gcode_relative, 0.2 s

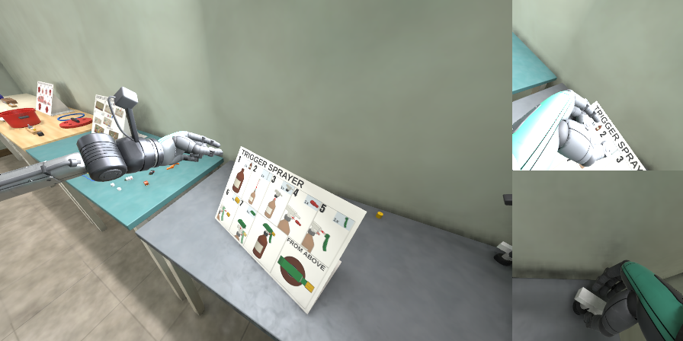R 448 -741 922, 0 1 -100, 51 -86 -1, 36, tips 15 21 124, 21 72 125, 4 72 125, -12 73 122, -28 75 109. L 500 136 1202, 30 -90 -33, -93 -34 10, 20, tips 15 -22 124, 15 -72 125, 6 -43 74, -10 -40 66, -21 -39 59. Base. Camera 107 6 1414, 82 6 -58, 7 -100 0

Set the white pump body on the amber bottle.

T1 G91 G1 X0.5 Y0.3 Z-2.8 A0.0 B0.0 C0.0 S35.6
T2 G91 G1 X0.0 Y0.0 Z0.0 A0.0 B0.0 C0.0 S20.0
